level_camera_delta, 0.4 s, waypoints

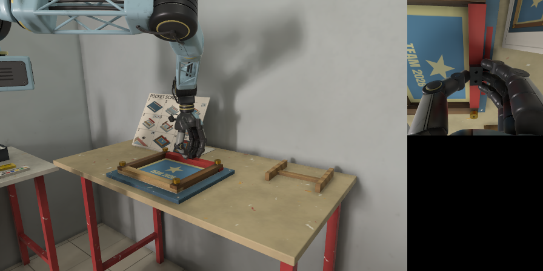R -66 371 1170, 2 100 2, 65 -3 76, 22, tips 0 -21 174, 30 21 177, 0 23 177, -30 19 176. Camera 433, -1 25 97, 100 2 0

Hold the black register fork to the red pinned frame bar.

R500480500499501502486t500525489i500487495m500484495r500489496
